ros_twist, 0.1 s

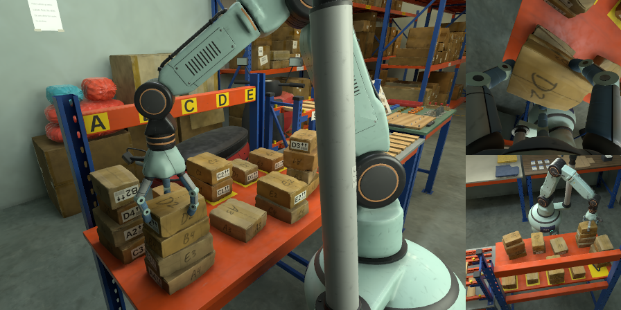R 273 309 201, 0 0 -100, 3 -100 0, 93, tips 0 -56 147, 48 26 147, -48 25 147. Base. Camera -238 573 545, 68 -63 -37, -68 -73 -2

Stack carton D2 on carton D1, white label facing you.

twist: {linear: {x: 0.020, y: -0.037, z: 0.039}, angular: {x: 0.00, y: 0.00, z: 0.09}}
gripper: {position: 0.078}
thumb: {thumb_x: 0.000, thumb_y: 0.000, thumb_z: 0.000}
index: {index_x: 0.000, index_y: 0.000, index_z: 0.000}
middle: {middle_x: 0.000, middle_y: 0.000, middle_z: 0.000}
cmd_vel: {linear: {x: 0.000, y: 0.000}, angular: {z: 0.00}}
